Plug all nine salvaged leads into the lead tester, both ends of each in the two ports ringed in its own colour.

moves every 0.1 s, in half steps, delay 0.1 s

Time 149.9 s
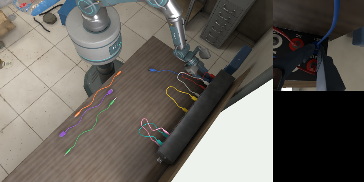C567 R614751373574546451560488579013e524637423

hold
R495496503
hold
R495496503500498500510
R495496503500498500508
hold
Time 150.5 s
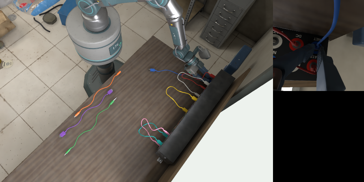C567 R614751373574546451560487579013e524637423

hold
R495496503
R486492514
R473484527
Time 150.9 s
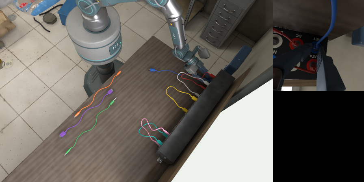C567 R613750374574546452560488579021e523636424

R458478538
R446478546
R438478552
R434476557
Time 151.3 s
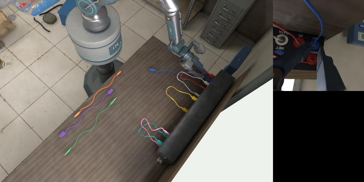C567 R604746383574546452559487579021e520628429

R433476559
R432476558500502500500
R428478552500506500500
R422480545500514500500
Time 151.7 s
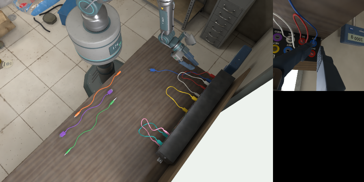C567 R589741395574546451560487579021e517619436

R405484516502540501500
R387488488505568504500
R375492471508586502500
R375494467508594501500
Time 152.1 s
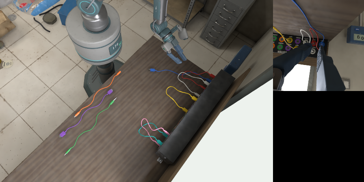C567 R568739397552548430584487553021e515614447

R385496472506598501500
R399498479506598500500
R414500487508598499500
R426498490508598498500
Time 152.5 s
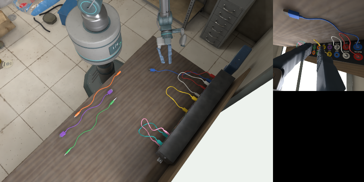C567 R545738392496552415598486486021e516615450

R440498496506598499500
R448500501506596498500
R458500504504596496500
R462498506503592495500
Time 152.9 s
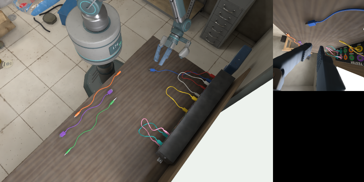C567 R533738391443556440565486425021e520622439

R469500506502582495500
R474500504501568496500
R482502502500548498500
R488506502500530498500
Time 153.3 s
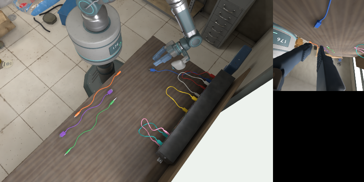C567 R528738392422559480514486402021e520628427

R494504502500514500500
R496500502500504500500
hold
R498498500500500500500
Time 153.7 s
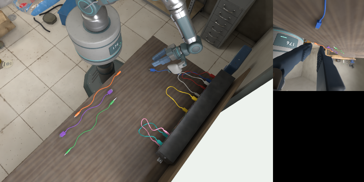C567 R527739392420559488504486401021e520629425

hold
R500500500
R498514500500504502500
R498534502499510506500
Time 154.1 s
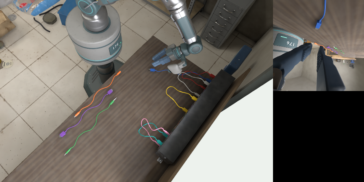C567 R527739392420559488504486401021e521631424

R498554502500514512500
R500564502501516514500
R498564502500514510500
R496554501500510506500
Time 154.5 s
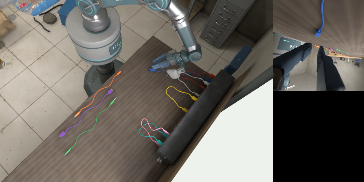C567 R527752393415552497495486401021e527647419

R496540501501506502500
R498528501
R498514501
hold
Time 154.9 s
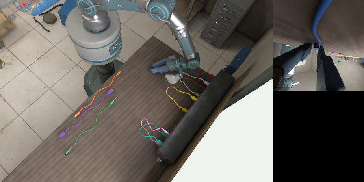C567 R527760393413550501491486401021e529653418

R498502501500500500479
hold
hold
R497502499497500499500
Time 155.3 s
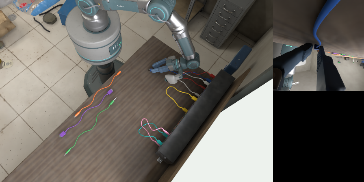C567 R527760393413550501491487401014e529654418

hold
hold
hold
hold
R497480499
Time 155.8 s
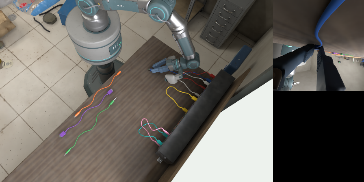C567 R527760393413550501491486401013e529654418

R497456499
R497432499499496498500
R499424498499490498500
R509434489501464496500
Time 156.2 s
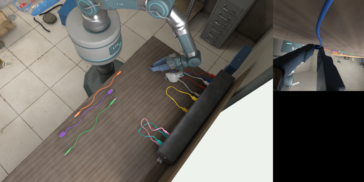C567 R527752393414551500492486401013e527647419

R517450480500434494500
R522464479500418492500
R525470479502414490500
R529472475505414491500
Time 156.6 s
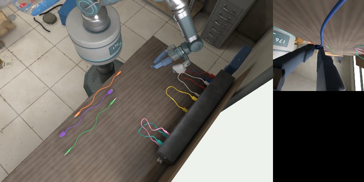C567 R531741389427555460539486409013e522627434

R532472476507416491500
R536472475506416492500
R540474474505416493500
R546476472503416497500
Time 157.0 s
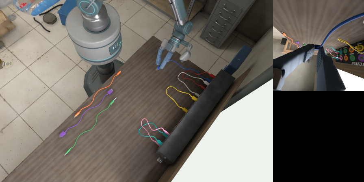C567 R539735383467561428585485449013e512612442

R553478470502418499500
R558478469500424500500
R560480466497428499500
R566484462493430497500
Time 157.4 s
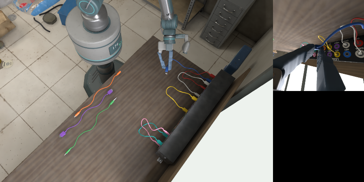C567 R551731377512562422599486504013e503605439

R573486459492432495500
R578486458490434493500
R581486457489434492500
R580490457490438491500
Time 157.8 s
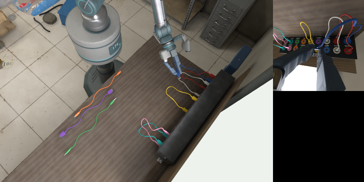C567 R567729369550557435584486552013e499606427

R574498456491448490500
R560510458495466493500
R550522461498482496500
R543528465498492496500
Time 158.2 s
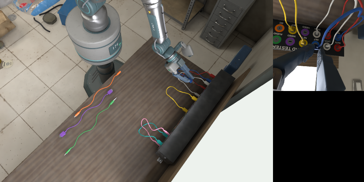C567 R581730361571551452562485577013e501613415

R537528466
R531516471
R525504479
R511498489
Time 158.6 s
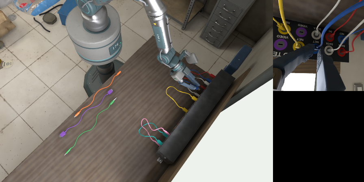C567 R589736354573550454560485578013e505620411

R502498497
hold
hold
R503496500499500502500
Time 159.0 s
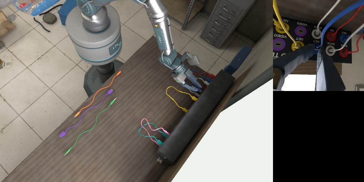C567 R590736353573550453560485578013e505620411

R505496496
R507496495
R507496495
R507496495
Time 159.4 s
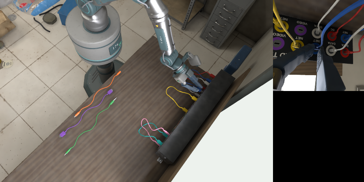C567 R592736352573550453560486578013e506621411

R508496493
hold
hold
hold
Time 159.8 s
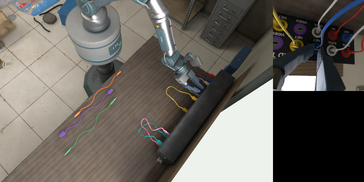C567 R593736351573551453560486578013e506621410

R507496495497500497500
R510496490495500493500
R513496487492500491500
R517494485492500491500
R522496482
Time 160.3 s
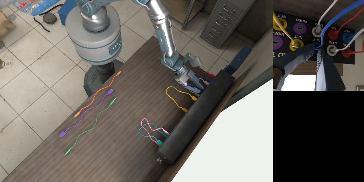C567 R594736350574546451560487579013e507624410

R521496483
hold
hold
R513498490
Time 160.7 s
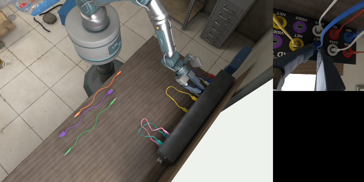C567 R594735350574546451560487579013e507624409

R505498497
R500498500
R496498505
R496498505500500497500
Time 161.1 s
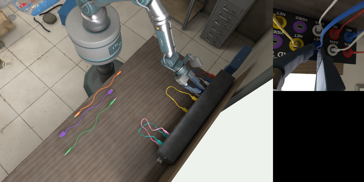C567 R594736350575545451560487579013e507624410

hold
hold
R496498505501500498510
R496498505501500498509
hold
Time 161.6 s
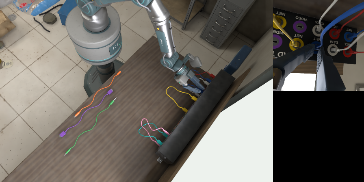C567 R594735350575544451560487579013e507624410

hold
hold
hold
R492492507
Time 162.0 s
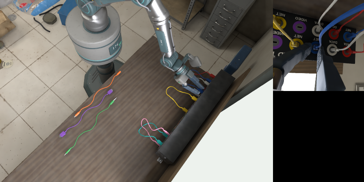C567 R593736350575544451560486579022e507624410

R480484520
R465470536
R454458545
R442450547500498500500
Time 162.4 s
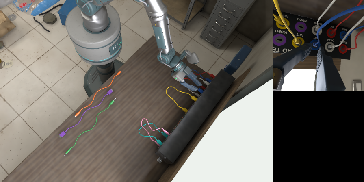C567 R587730357575544451560486579022e503616413

R430450543500492500500
R415460529500482503500
R399478509502470504500
R389496490503462503500
